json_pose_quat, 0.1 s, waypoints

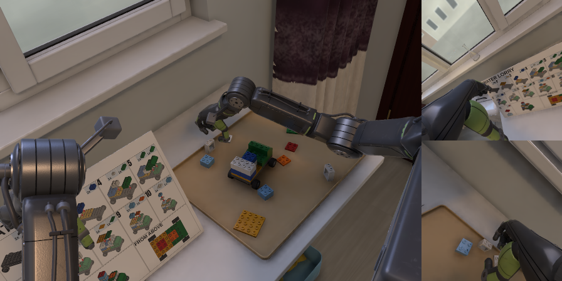R 625 -293 70, -1 1 -100, 99 -13 -1, 26, tips 16 16 108, 17 72 108, 6 44 75, -10 40 66, -22 40 60. L 533 249 366, 0 0 -100, -100 0 0, 96, tips 15 12 123, 21 -106 124, 4 -106 125, -13 -107 122, -28 -104 102. Base. Camera 116 385 835, 45 -59 -67, -84 -53 -9
{"right": {"position": [0.625, -0.293, 0.070], "rotation": [0.007, -0.751, -0.660, 0.002], "gripper": 0.026, "thumb": [0.016, 0.016, 0.108], "index": [0.017, 0.072, 0.108], "middle": [0.006, 0.044, 0.075], "ring": [-0.010, 0.040, 0.066], "little": [-0.022, 0.040, 0.060]}, "left": {"position": [0.533, 0.249, 0.366], "rotation": [0.001, 0.707, -0.707, -0.001], "gripper": 0.096, "thumb": [0.015, 0.012, 0.123], "index": [0.021, -0.106, 0.124], "middle": [0.004, -0.106, 0.125], "ring": [-0.013, -0.107, 0.122], "little": [-0.028, -0.104, 0.102]}, "base": [0.000, 0.000, 0.000]}

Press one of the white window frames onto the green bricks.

{"right": {"position": [0.646, -0.298, 0.055], "rotation": [0.002, -0.755, -0.655, 0.000], "gripper": 0.015, "thumb": [0.018, 0.026, 0.107], "index": [0.018, 0.067, 0.108], "middle": [0.006, 0.043, 0.075], "ring": [-0.010, 0.040, 0.067], "little": [-0.021, 0.040, 0.059]}, "left": {"position": [0.532, 0.249, 0.366]}, "base": [0.000, -0.001, 0.000]}
